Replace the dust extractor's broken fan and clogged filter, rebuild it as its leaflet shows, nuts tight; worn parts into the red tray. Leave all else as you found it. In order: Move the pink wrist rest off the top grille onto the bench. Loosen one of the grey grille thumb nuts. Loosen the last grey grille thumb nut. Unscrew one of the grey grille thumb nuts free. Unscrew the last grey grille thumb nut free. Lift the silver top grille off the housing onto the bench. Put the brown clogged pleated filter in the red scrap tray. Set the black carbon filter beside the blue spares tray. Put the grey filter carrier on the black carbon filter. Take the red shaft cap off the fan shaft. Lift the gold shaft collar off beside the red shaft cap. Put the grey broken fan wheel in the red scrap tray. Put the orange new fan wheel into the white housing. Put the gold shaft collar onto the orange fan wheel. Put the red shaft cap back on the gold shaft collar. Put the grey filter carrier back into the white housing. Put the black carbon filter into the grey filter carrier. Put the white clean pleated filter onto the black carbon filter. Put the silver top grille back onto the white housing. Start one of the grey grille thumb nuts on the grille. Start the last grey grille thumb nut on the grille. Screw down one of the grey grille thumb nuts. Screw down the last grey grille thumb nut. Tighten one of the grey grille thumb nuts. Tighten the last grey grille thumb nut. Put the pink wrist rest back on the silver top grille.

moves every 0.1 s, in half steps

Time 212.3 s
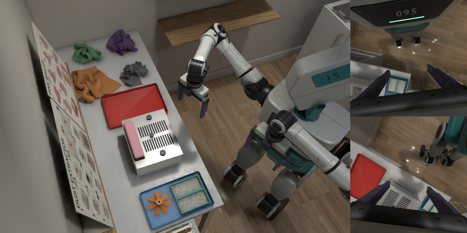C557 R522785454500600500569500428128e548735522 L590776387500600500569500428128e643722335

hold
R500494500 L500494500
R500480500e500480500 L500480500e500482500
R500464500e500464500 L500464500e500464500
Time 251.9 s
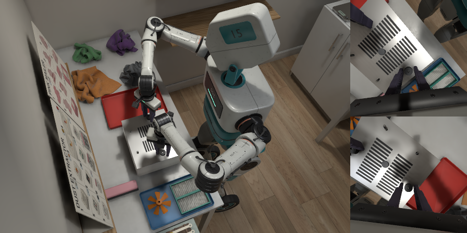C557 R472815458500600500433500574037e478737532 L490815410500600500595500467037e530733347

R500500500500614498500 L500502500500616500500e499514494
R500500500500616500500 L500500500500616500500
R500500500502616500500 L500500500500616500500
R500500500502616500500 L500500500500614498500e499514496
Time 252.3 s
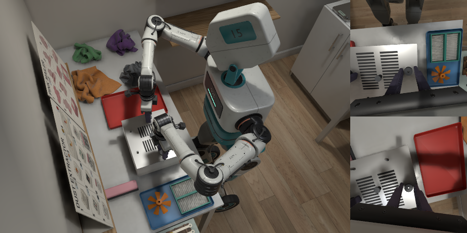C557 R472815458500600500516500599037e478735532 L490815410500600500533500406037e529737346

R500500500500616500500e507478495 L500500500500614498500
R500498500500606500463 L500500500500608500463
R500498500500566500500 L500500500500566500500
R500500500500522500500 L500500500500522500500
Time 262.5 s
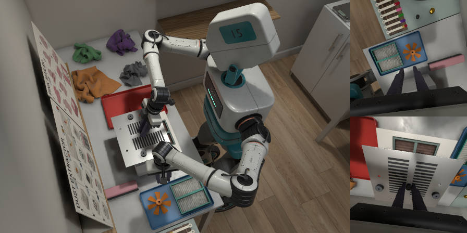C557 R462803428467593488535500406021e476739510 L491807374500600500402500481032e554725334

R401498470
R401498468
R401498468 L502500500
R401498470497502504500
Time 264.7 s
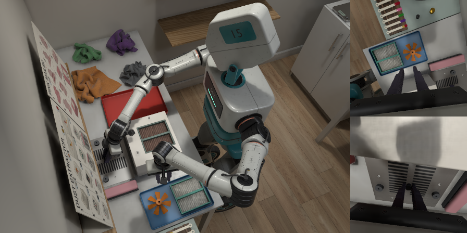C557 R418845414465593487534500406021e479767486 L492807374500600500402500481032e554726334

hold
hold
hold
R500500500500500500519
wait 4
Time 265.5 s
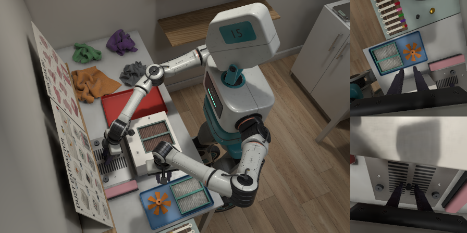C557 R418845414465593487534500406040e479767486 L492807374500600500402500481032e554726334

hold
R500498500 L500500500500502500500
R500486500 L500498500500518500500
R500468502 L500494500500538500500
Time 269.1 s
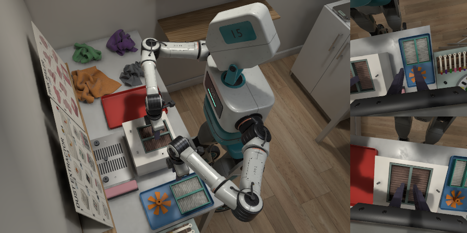C557 R481817434500600500534500406030e474748509 L506807379500600500535500406032e560740327

R500530500
R498518500
R500506500
hold
R500500500500500500470
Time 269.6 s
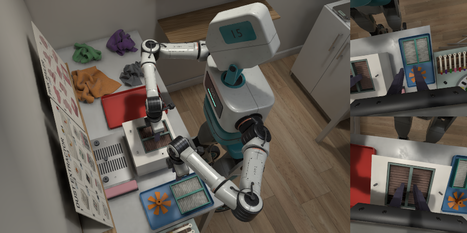C557 R481820434500600500534500406030e474751509 L506807379500600500535500406032e560740327

hold
hold
hold
hold
hold
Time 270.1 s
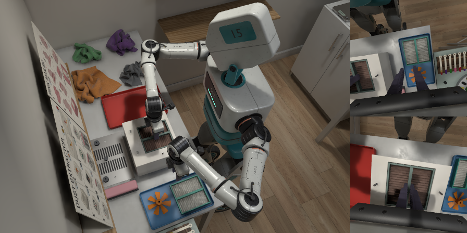C557 R481820434500600500534500406009e474751509 L506807379500600500535500406032e560740327

hold
hold
R500484500
R500470500
R500464500
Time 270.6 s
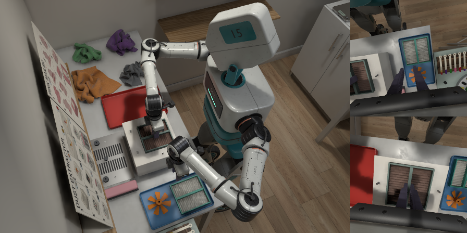C557 R481816434500600500534500406009e474749509 L506807379500600500535500406032e560740327

R499460504 L499500504
R496452518 L491500521
R491452537 L480502544
R483468566 L469502566
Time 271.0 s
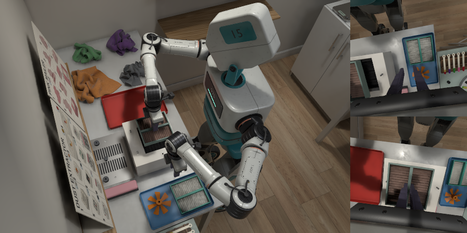C557 R479806440500600500534500406009e474744513 L503807386501600500535500406032e554739329

R478490590 L460500583e421476546
R476498600 L457500591e415476557
R476498600 L457502593e419482562
R477500598502502498500 L459502593e424486566
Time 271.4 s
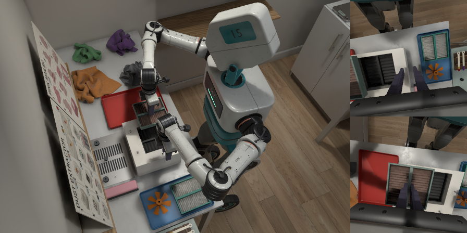C557 R474806462500600499534499406009e476745535 L494808406501600500535499406032e536734341

R477502598 L459502593
R477500598 L457502593
R477502598e541506584 L457504591
R477514596 L463518582
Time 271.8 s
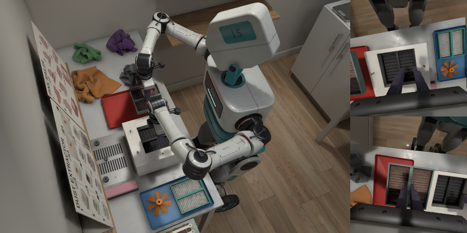C557 R469806484501600500534499406009e484748554 L484809427501600500535499406032e520733359

R478528590502502500500 L469532566
R481548576 L481540538
R486566559 L492538513
R491578537 L498524502
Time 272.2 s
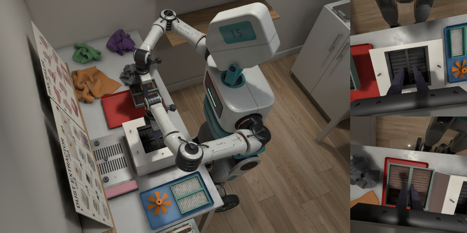C557 R465819499501600500533500406009e493754568 L481817434501600500535500406032e514738368

R495586520500500502500
R499590508
R500584502e500522500
R500566498e497514495 Le502492500
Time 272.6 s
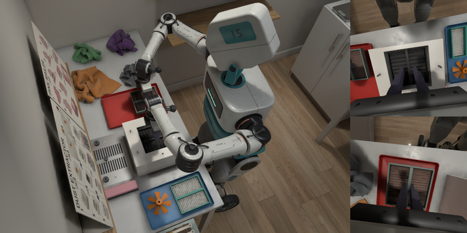C557 R465838501500600500533500406009e495760569 L481817434501600500535500406032e514738368

R500546498
R500530500
R500520502
hold
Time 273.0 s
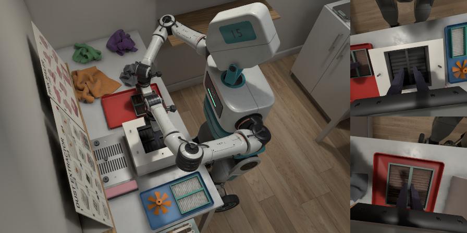C557 R465844501500600500533500406009e494762568 L481817434501600500535500406032e514737368

hold
L500518500
L502536498500500502500
L502538498
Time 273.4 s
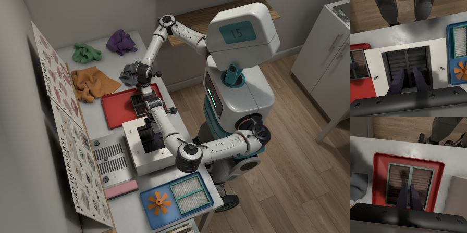C557 R465844501500600500533500406009e494762568 L481822434500600500535500406032e514739368

L500530500
L498516500
L500506500
hold
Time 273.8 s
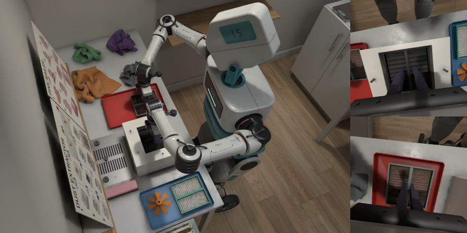C557 R465844501500600500533500406009e494762568 L481825434500600500535500406032e513741368

R500502500500500500521 L500500500500500500468
hold
hold
hold
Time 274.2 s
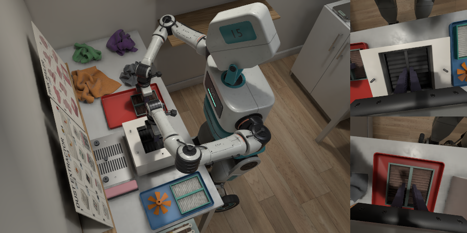C557 R465844501500600500533500406030e494762568 L481825434500600500535500406009e513741368

hold
hold
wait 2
R500482500 L500484500
R500462500 L500470500
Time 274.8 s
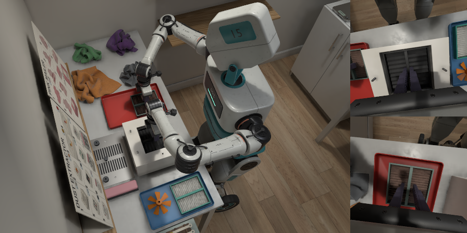C557 R465842501500600500533500406030e494762569 L481823434500600500535500406009e513741368

R500444500 L500462500
R500432500 L500458500
R500420498 L500458500
R499412496500498498503 L501458496
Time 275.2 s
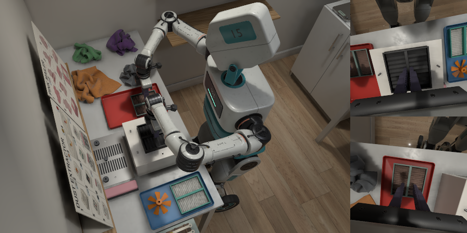C557 R465825501500600500533500406030e495757570 L481814434500600500535500406009e515737367

R498410488 L510452485
R496416473500498500504e481466477 L523450467
R493436451e467470459 L538466443
R490458438e461476448 L551490422500498498500
